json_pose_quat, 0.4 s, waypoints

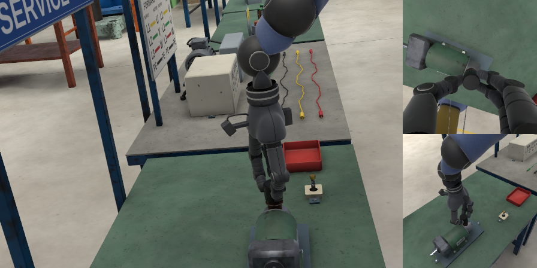R 807 45 147, -1 -1 -100, 32 -95 0, 24, tips 0 -23 176, 15 24 178, -15 24 177. Base. Camera 732 1033 667, 19 -91 -37, -98 -14 -14
{"arm": {"position": [0.807, 0.045, 0.147], "rotation": [0.003, 0.987, 0.163, -0.004], "gripper": 0.024, "thumb": [0.000, -0.023, 0.176], "index": [0.015, 0.024, 0.178], "middle": [-0.015, 0.024, 0.177]}, "base": [0.000, 0.000, 0.000]}

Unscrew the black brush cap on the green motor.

{"arm": {"position": [0.806, 0.043, 0.151], "rotation": [0.002, 0.853, 0.522, -0.003], "gripper": 0.010, "thumb": [0.000, 0.000, 0.165], "index": [0.015, 0.004, 0.170], "middle": [-0.015, 0.006, 0.171]}}
